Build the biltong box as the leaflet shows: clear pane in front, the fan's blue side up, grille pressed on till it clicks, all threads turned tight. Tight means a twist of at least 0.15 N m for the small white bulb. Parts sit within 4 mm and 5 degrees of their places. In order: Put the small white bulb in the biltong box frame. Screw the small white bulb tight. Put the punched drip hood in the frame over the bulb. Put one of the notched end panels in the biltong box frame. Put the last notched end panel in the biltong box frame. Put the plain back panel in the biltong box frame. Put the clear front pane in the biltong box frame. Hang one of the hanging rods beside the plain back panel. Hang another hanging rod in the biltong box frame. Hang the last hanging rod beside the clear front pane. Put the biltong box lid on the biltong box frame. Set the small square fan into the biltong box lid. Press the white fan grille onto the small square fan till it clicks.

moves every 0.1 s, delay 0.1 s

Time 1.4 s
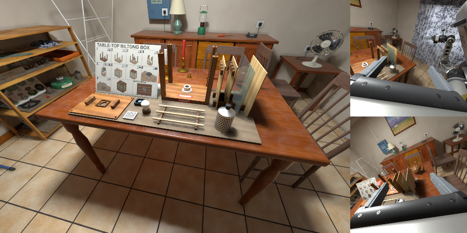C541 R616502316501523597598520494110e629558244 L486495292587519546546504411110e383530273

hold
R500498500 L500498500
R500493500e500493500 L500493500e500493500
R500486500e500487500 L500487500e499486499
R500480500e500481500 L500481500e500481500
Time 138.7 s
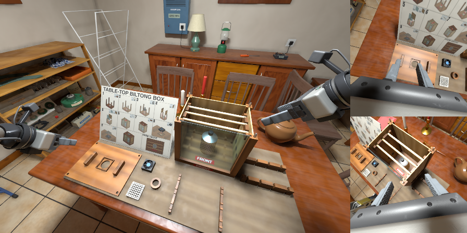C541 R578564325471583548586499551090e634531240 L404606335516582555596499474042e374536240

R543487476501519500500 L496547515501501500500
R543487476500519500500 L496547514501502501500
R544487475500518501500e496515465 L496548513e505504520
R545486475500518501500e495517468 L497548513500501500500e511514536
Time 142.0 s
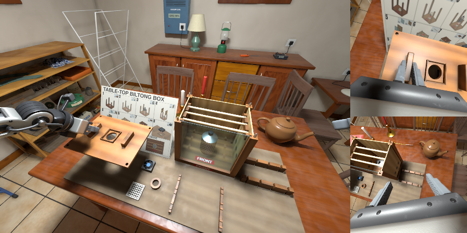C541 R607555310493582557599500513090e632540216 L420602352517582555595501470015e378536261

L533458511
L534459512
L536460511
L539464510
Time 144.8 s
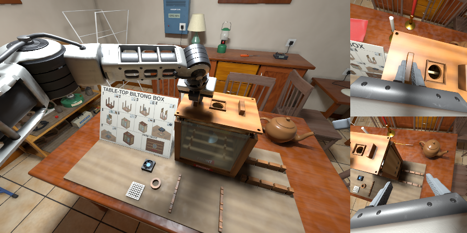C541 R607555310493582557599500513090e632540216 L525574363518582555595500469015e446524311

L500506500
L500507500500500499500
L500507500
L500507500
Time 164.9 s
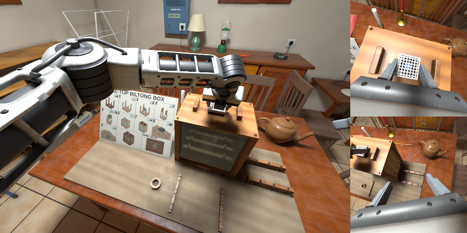C541 R607555310493582557599500513090e632540216 L544577357518582554595500469055e464525309

hold
hold
L500502500
L500503500
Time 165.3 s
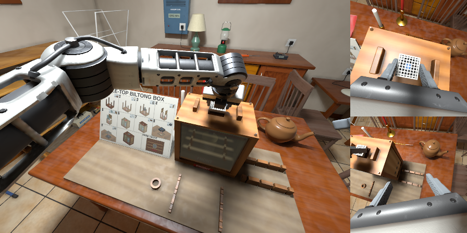C541 R607555310493582557599500513090e632540216 L544577357518582554595500469055e464525309

L500503500
hold
hold
L500500500500500500520
hold
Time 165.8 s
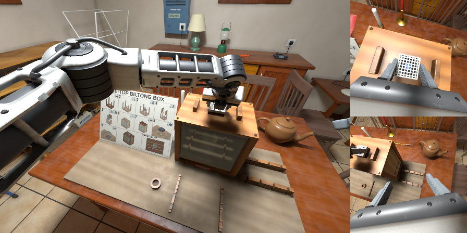C541 R607555310493582557599500513090e632540216 L544578357518582554595500469055e464525309

hold
hold
L498498499
L491484497500499500500
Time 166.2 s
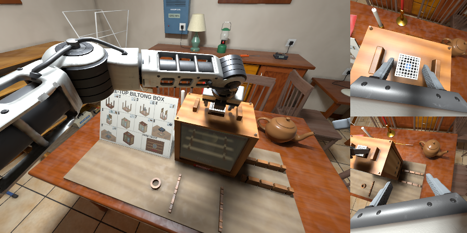C541 R607555310493582557599500513090e632540216 L543577357518582554595500469075e464525309

L481471495
L467474492500499500500
L455487488
L450493487500499500500
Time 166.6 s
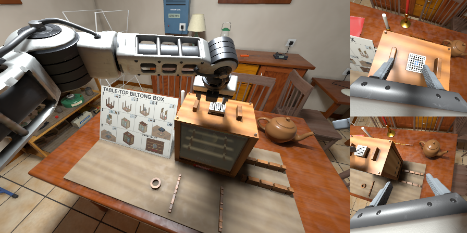C541 R607555310493582557599500513090e632540216 L533568354517582555596500471075e456519310

L450495486
L450496486499499500500e451494492
L449497486499499501513e451494488
L448497486e450495484
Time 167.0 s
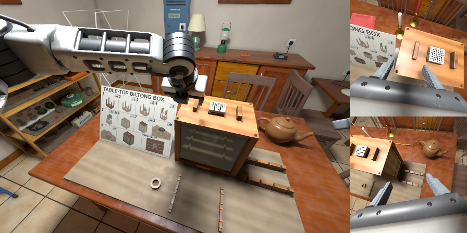C541 R607555310493582557599500513090e632540216 L508565347517582555596499472081e428516307

L449498486499499500509
L449497486
L449497486500499501500
L449496486500499501500
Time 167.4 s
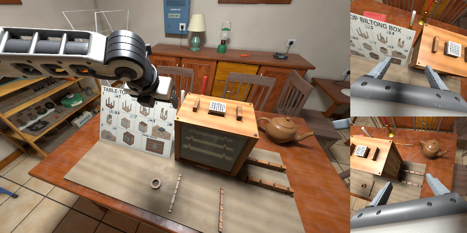C541 R607555310493582557599500513090e632540216 L489564342516582555596499473090e412516300

L449495486499499500500
L450494486499499500500e458505460
L450494486
L450494486500499501500
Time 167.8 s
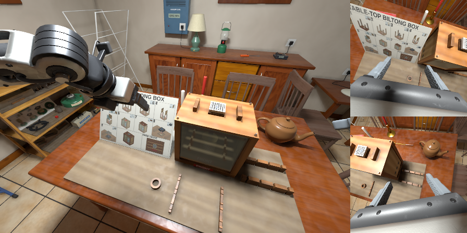C541 R607555310493582557599500513090e632540216 L467562335516582555597499474090e393519284

L449493486
L449494486500499501500
L450494486500498500500
L450494486
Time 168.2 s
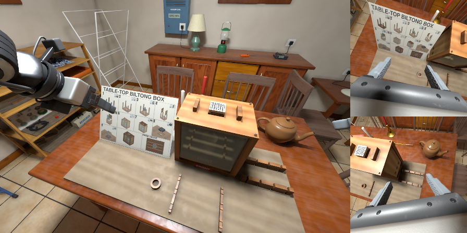C541 R607555310493582557599500513090e632540216 L445559329514582556597500475090e379525263

L449495486
L449495486500499501500
L450495486500498501500
L450494486e502518464
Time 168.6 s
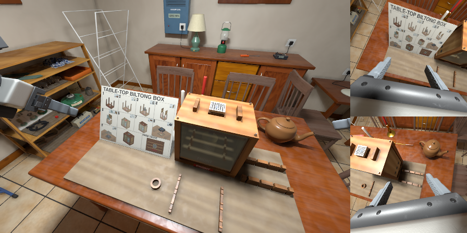C541 R607555310493582557599500513090e632540216 L424557323513582556597500477090e374534241

L453494486499499500500e503518471
L471497491
hold
L500500501500499501500
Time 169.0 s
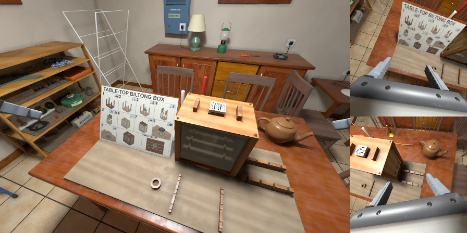C541 R607555310493582557599500513090e632540216 L408555318513582556598499478090e375541228

hold
hold
hold
hold
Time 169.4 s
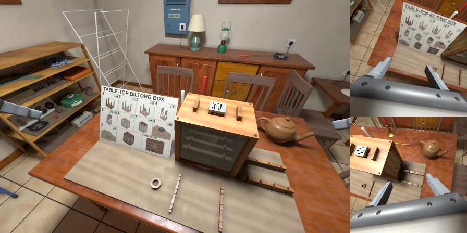C541 R607555310493582557599500513090e632540216 L408555318512582556598500479090e375540228

hold
hold
hold
hold
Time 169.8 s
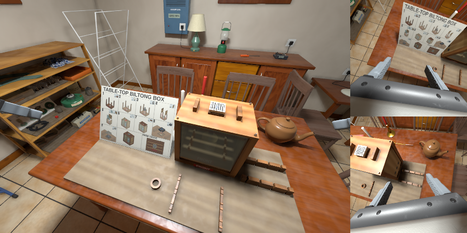C541 R607555310493582557599500513090e632540216 L408555318512582556598500479090e375540228

hold
hold
hold
hold
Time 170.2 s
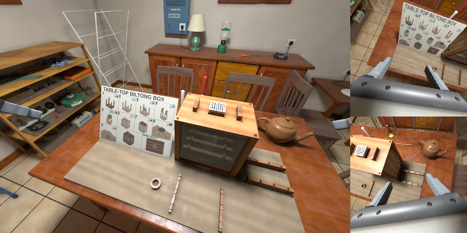C541 R607555310493582557599500513090e632540216 L408555318512582556598500479090e375540228

done
